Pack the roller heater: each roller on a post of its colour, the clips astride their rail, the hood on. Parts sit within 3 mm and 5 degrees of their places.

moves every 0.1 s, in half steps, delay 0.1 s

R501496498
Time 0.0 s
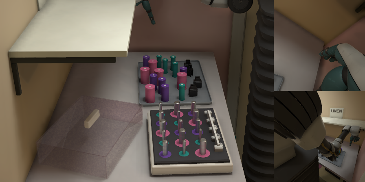C528 R501662702500600500401500516096t515488623i521606624m504606625r487607622l472604602e598632675

Rm500498500
Ri498500500m500481499r500489501l500498501
Ri496500500m500456485r500458494l502476507
Ri495500500m502445462r502437467l506446496
Rm502460457r503450448l507440468
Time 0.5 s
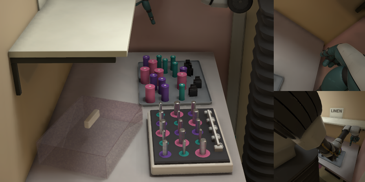C528 R501662702500600500401500516080t515488623i517606624m504560608r488561613l474576609e598632675

Ri498500500m502483470l505463455
Rl501489465
Rm500499494l500500486
Rm500500495r500501495l500501494
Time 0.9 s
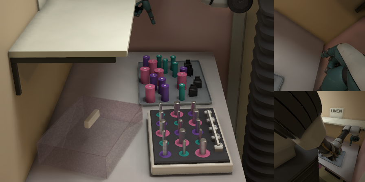C528 R501662702500600500401500516072t515488623i515605624m506543578r490539571l478538563e598632675

B499503505
Rr500500498 B495510518
R502496494r500500499 B489520534
B484529549
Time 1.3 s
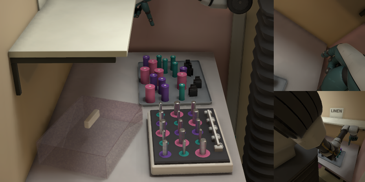C528 R498663691500600499401500511072t515488623i515606624m506543574r490540567l479539560e597632667

B481536560
B479540566
B479539566
B480537563
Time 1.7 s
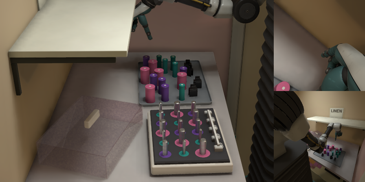C528 R496662643500600500400500492072t515488623i515606624m506543574r490540566l479539560e596632641

B483531554
B487523540
B492514525
B497507511
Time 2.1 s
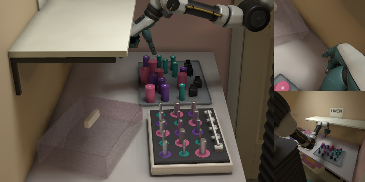C528 R499662614500600500402500480072t515488623i515606624m506543574r490540566l479539560e599632624

B500509513
B499519528
B496532546
B494541558
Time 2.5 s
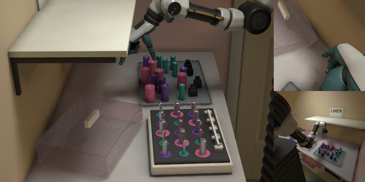C528 R499663596501600499404500472072t515488623i515606624m506543574r490540566l479539560e599632611

B494546564
B494547565
B494543561
B494536552
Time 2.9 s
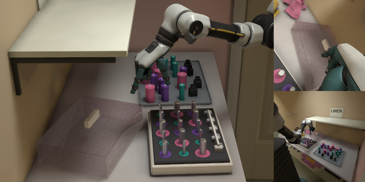C528 R510662544500600500411500454072t515488623i515606624m506543574r490540566l479539560e604632581

B496527540
B498514522
hold
hold
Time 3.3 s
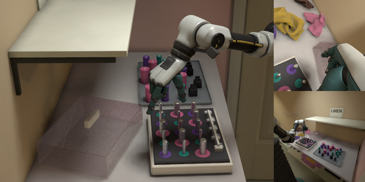C528 R517662526500600500415500447072t515488623i515606624m506543574r490540566l479539560e608632570

hold
hold
hold
hold
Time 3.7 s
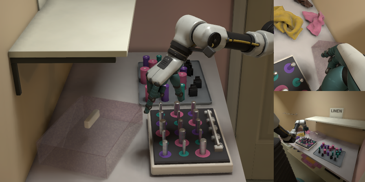C528 R516663528500600500415500447072t515488623i515606624m506543574r490540566l479539560e608632570

hold
hold
hold
R499504526500498500500t500510502i500490502
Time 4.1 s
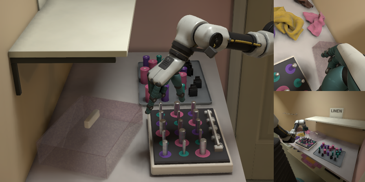C528 R516662527500600500415500447072t515488623i515606624m506543574r490540566l479539560e608632571

R497512553500496500500t500512501i500489501
R496520583500492500500t500513501i500486501
R493524601500492500500t500510500i500489500
R491526610500492500500t500511500i500488500
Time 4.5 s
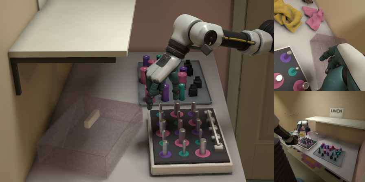C528 R515667543500600500417500444049t515503625i515589626m506543574r490540566l479539560e606636585

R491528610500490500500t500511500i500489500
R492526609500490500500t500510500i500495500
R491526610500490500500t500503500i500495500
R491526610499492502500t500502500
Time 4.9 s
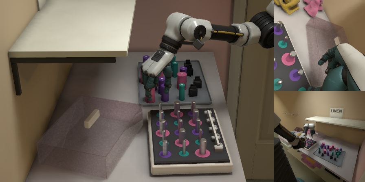C528 R512674567500600500422500438032t515514625i515579626m506543574r490540566l479539560e605636608

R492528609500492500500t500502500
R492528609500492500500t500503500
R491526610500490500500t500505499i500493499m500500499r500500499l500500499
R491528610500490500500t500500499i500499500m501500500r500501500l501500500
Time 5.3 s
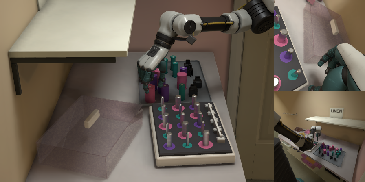C528 R510680591500600500426500433028t515517625i515575625m506543574r490540566l478539560e604630628

R490526604500492500500t500501500m500500501
R492520587500494500500t500499500m500500501
R496514564500494500500
R499506533
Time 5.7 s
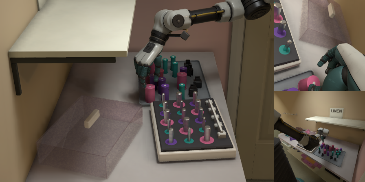C528 R508685609500600500430500429028t515517624i515576625m506543575r490541566l479539560e602624638

R501500511
hold
hold
hold
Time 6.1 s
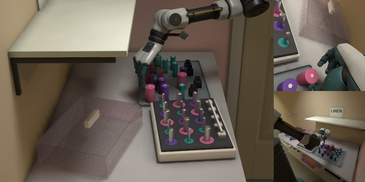C528 R508686611500600500430500428028t515517624i515576625m506543575r490541566l479539560e601623638

hold
R504494495
hold
hold
R503496500
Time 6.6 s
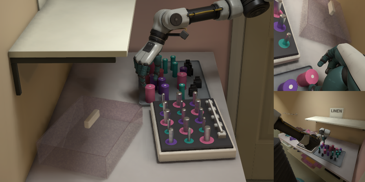C528 R508686611500600500430500428028t515517624i515576625m506543575r490541566l479539560e602623638

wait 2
R503506500500496500500
R503518500500494503500
R504528498500494503500
R504530498500498500500t500505500i500495500
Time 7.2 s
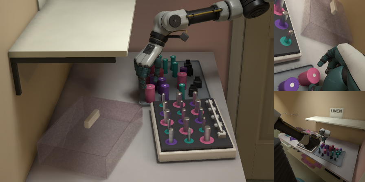C528 R509690611499600500432500426028t515517624i515576625m506543575r490541566l479539560e601624637

R501522498t500510500
R501514498t500505500i500495500
Rt500503500i500495500
Ri500497499
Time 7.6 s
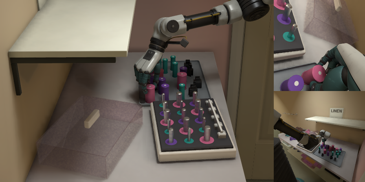C528 R509694611500600500432500426019t515523624i516571626m506543575r490541566l479539560e601625634

Rt500507499i500492498m500500498r500500498l500500498
R501494498t501513497i501488497m500500497r500500497l500500497
R501474498t501514497i501487497m500500497
R504448495t501514497i502487497m500500497r500500497l501500497
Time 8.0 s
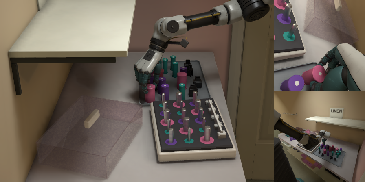C528 R508692611500600500432500426018t515524624i515570625m506543572r490541564l479539557e601625635

R507434482i502486497m500500497r500500497
R511434465t501514497m500500497l501500498
R516434438m500500497r500500497l500500498
R520432417
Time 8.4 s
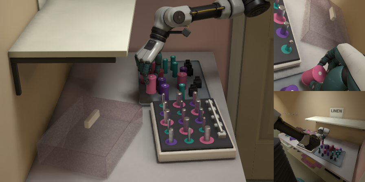C528 R510679604500600500432500426017t515524624i515569625m506543568r491540561l479539554e603623640

R521440407m500500497r499500497l500500498
R521452407
R523468399m500500497r500501498l500501498
R524486394
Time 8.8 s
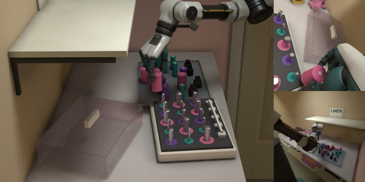C528 R514669584500600500432500426017t515524624i515569625m506544565r490540558l479540552e604630630

R526496389
R526498389m500501499r499501499l500501499
R522500406
R517504430
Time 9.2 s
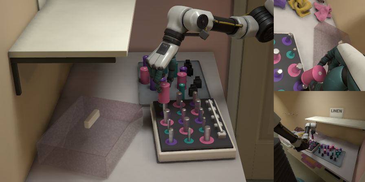C528 R519669562500600500432500426018t515524624i515569625m506544563r490542557l478541551e607637609

R510504464m500501499r500502499l500501500
R505500488
hold
hold
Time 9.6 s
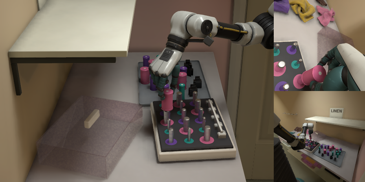C528 R520670557500600500432500426018t515524624i515569625m506545562r490543556l478542551e608638604

hold
hold
R504500498501500498500
R503504500
R503510500501500498500
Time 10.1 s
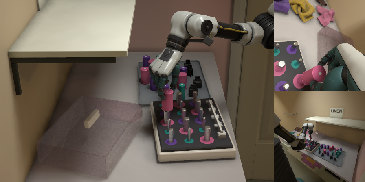C528 R520671557501600500432501426018t515524624i515569625m506545562r490543556l478542551e608638603

R501516498
R501526498
R503534500
R503536500
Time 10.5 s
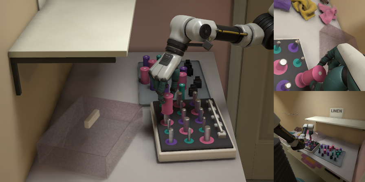C528 R520676557501600501432501426018t515524624i515569625m506545562r490543556l478542551e608639603

R503534500
R503524500
R503516500t501511498i501490498
R501506498t500504499i500497499
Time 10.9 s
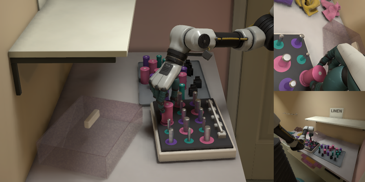C528 R520683557501600500432501426018t515524624i515569625m506545562r490543556l478542551e609639602

R503500500t500499500i500501500
R503498500t500497500i500503500
Rt500495500i500504500
Rt500494500i500506500m500499505r500498504l500498504
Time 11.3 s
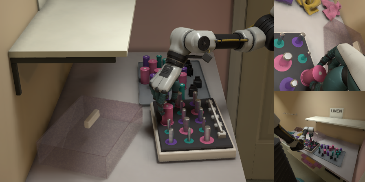C528 R520684557501600501432501426022t515522624i515572625m506545562r490543556l478542551e610640602

Rt500496500i500504500m500498507r500499503l500499503
R501492498m500499508r500498506l501498505
R503474500m500500506r500499504l501500503
R502454504t500504500i500496500m500500505r500499506l501499505
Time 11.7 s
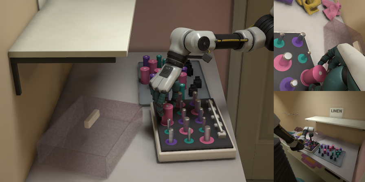C528 R520683557501600501432501426028t515517624i515577625m506544570r490541561l478540555e609639602

R503454518t500505500
R504466535t500503500
R504484564t500504499i500496499
R505498588t500499500i500499500
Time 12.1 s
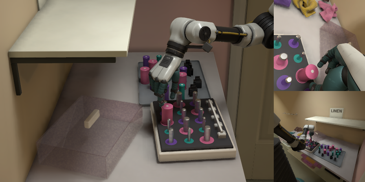C528 R520675563501600501432501426022t515521624i515573625m506543574r490541566l479539559e609638611

R506506602t500504499i500495499m500500499r500500499
R506508607499498502500t500499501i500501501m500500501r500499500
R506512607m500500501
R506516605r500500501
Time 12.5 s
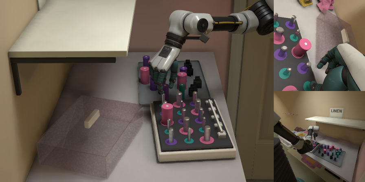C528 R521677585500600500433500426020t515523624i515571625m506543574r490540565l479539559e610631635

R505524603t500499500
R504528598
R504526579
R504520558
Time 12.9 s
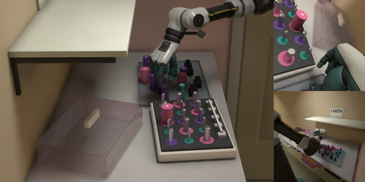C528 R522683606500600500433500426022t515521625i515572626m506543575r490540566l479539559e612621650

R503510531
hold
hold
hold
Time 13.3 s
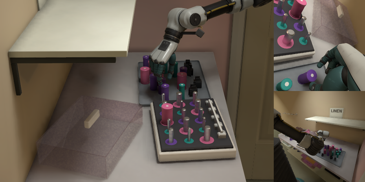C528 R522685612500600500433500426022t515521624i515572626m506543575r490540566l479539559e612619653

hold
R503510497500502503500
R503522497
R503530497
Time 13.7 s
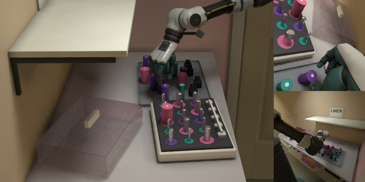C528 R522687612499600500433500426022t515521624i515572626m506543575r490540566l479539559e613621651

R501528496t500506500i500493500
R500522497
R501514498t500505500i500493500
Rt500505500i500495500
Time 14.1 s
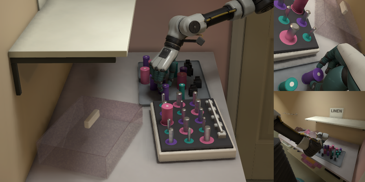C528 R522693612499600500432500426014t515526625i515567626m506543575r490540566l479539559e613624648

Rt500503499i500495498m500500499
Rt501509498i501490497m500500497r500500498l500500498
R501494498t501514496i502485495r500500497
R501472496t501515496m500500497r500500497l501500497
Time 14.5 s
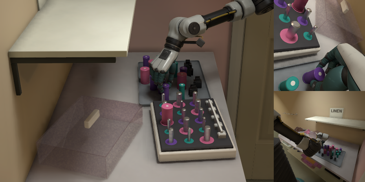C528 R522694612499600500432500426013t515526624i515565625m507543573r490540565l479539558e613624648

R500448487500498500500t501515496i502485496m500500497r500500497
R501434467500496500500m500500497r500500497l501501498
R502430442500492500500m500500497r500500497l500500498
R502428423500490500500m500500497r500500497l500500498
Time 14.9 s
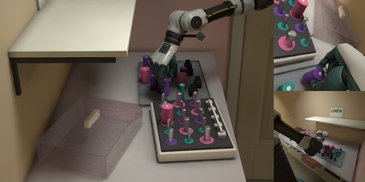C528 R522683607499600500434500425012t515527624i515564626m507544569r490540561l479540555e612621650

R501428412500488500500
R499436405500488500500m500500497r500501497l500501498
R499452402501486498500
R500466395500484497500m500500497l500501498
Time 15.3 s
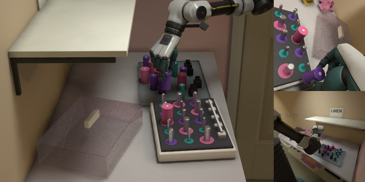C528 R522670589499600500441500419012t515527624i515564626m507544566r490541558l479540553e607627638

R500476388498484499500m500501498r500501499
R501482383500484500500
R501488383502484501500
R501494383500484500500m500501499r499501499l500501499
